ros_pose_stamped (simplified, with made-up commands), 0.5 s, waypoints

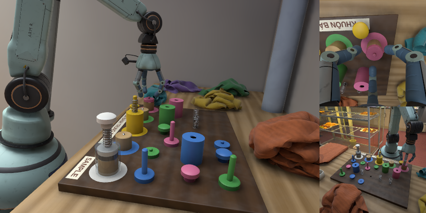R 343 119 92, 0 1 -100, 67 74 0, 53, tips 0 -34 147, 30 17 146, -30 18 147. Base. Camera 368 -687 297, 3 95 -31, 100 -2 4
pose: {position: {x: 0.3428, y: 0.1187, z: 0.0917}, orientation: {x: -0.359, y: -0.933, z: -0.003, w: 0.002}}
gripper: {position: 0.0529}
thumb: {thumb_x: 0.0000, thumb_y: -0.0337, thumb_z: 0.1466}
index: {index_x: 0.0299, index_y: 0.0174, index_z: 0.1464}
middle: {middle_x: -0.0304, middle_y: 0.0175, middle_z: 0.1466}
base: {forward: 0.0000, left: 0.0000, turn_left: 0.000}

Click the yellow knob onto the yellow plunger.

pose: {position: {x: 0.2975, y: 0.1006, z: 0.0822}, orientation: {x: -0.457, y: -0.889, z: -0.001, w: 0.001}}
gripper: {position: 0.0362}
thumb: {thumb_x: 0.0000, thumb_y: -0.0283, thumb_z: 0.1458}
index: {index_x: 0.0240, index_y: 0.0139, index_z: 0.1452}
middle: {middle_x: -0.0229, middle_y: 0.0135, middle_z: 0.1450}
base: {forward: -0.0001, left: 0.0000, turn_left: 0.000}
